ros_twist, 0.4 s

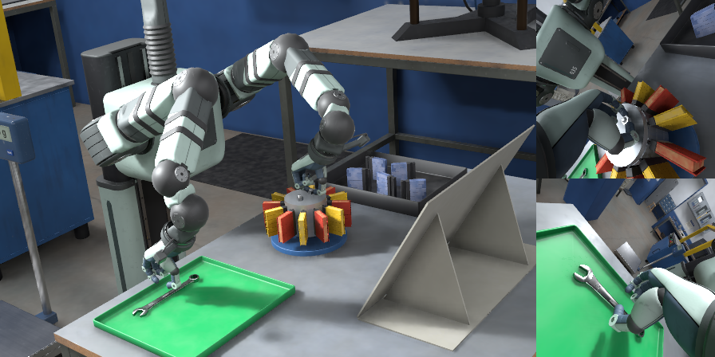R 355 -366 29, 1 1 -100, -100 4 -1, 15, tips 14 20 91, 14 59 91, 6 37 62, -8 34 55. L 460 5 101, 0 0 -100, 99 -13 0, 5, tips 14 -27 90, 15 -52 91, 6 -38 53, -9 -36 47. Base. Camera 1416 -1277 784, -60 71 -37, 79 61 -9

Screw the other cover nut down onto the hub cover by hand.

right_twist: {linear: {x: 0.001, y: 0.001, z: 0.000}, angular: {x: 0.00, y: 0.00, z: 0.00}}
right_gripper: {position: 0.015}
right_thumb: {thumb_x: 0.000, thumb_y: 0.000, thumb_z: 0.000}
right_index: {index_x: 0.000, index_y: 0.000, index_z: 0.000}
right_middle: {middle_x: 0.000, middle_y: 0.000, middle_z: 0.000}
right_ring: {ring_x: 0.000, ring_y: 0.000, ring_z: 0.000}
left_twist: {linear: {x: 0.001, y: 0.003, z: 0.001}, angular: {x: 0.00, y: 0.00, z: 2.18}}
left_gripper: {position: 0.014}
left_thumb: {thumb_x: 0.000, thumb_y: 0.014, thumb_z: 0.002}
left_index: {index_x: -0.004, index_y: -0.016, index_z: 0.001}
left_middle: {middle_x: 0.000, middle_y: 0.004, middle_z: 0.017}
left_ring: {ring_x: 0.000, ring_y: 0.003, ring_z: 0.013}
cmd_vel: {linear: {x: 0.000, y: 0.000}, angular: {z: 0.000}}
